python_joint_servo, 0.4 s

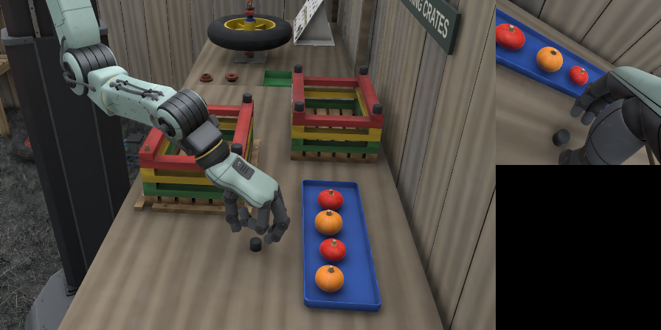R joints -18 14 85 18 -66 -30, 603 250 903, 0 0 -100, 69 72 0, 50, tips 19 22 149, 31 91 150, 8 90 150, -13 49 80. Torso joints 792. Base. Camera 1262 -60 1483, -78 35 -52, 41 91 0
arm.servo_j([-0.317, 0.240, 1.477, 0.315, -1.149, -0.532])
arm.gripper.move(0.050)
arm.move_thumb(0.019, 0.022, 0.149)
arm.move_index(0.031, 0.091, 0.150)
arm.move_middle(0.008, 0.090, 0.150)
arm.move_ring(-0.013, 0.049, 0.080)
torso.move(0.792)
base.move(0.000, 0.000, 0.000)

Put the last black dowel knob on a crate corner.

arm.servo_j([-0.327, 0.236, 1.429, 0.316, -1.096, -0.539])
arm.gripper.move(0.035)
arm.move_thumb(0.019, 0.031, 0.149)
arm.move_index(0.031, 0.082, 0.150)
arm.move_middle(0.008, 0.082, 0.150)
arm.move_ring(-0.013, 0.049, 0.079)
